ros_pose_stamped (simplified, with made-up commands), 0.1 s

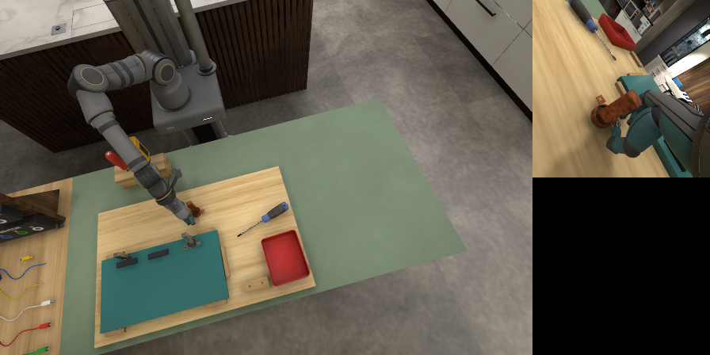R 574 -20 887, 0 0 -100, 92 40 0, 9, tips 15 23 90, 15 55 92, 5 36 62. Base. Camera 920 246 1774, -43 4 -90, 25 96 -8
pose: {position: {x: 0.5738, y: -0.0199, z: 0.8873}, orientation: {x: 0.549, y: 0.836, z: 0.000, w: 0.001}}
gripper: {position: 0.0094}
thumb: {thumb_x: 0.0149, thumb_y: 0.0235, thumb_z: 0.0901}
index: {index_x: 0.0145, index_y: 0.0548, index_z: 0.0915}
middle: {middle_x: 0.0051, middle_y: 0.0363, middle_z: 0.0619}
base: {forward: 0.0000, left: 0.0000, turn_left: 0.000}

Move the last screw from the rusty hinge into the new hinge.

pose: {position: {x: 0.5738, y: -0.0199, z: 0.8874}, orientation: {x: 0.549, y: 0.836, z: 0.000, w: 0.002}}
gripper: {position: 0.0055}
thumb: {thumb_x: 0.0149, thumb_y: 0.0270, thumb_z: 0.0901}
index: {index_x: 0.0155, index_y: 0.0508, index_z: 0.0915}
middle: {middle_x: 0.0048, middle_y: 0.0366, middle_z: 0.0617}
base: {forward: 0.0000, left: 0.0002, turn_left: 0.000}
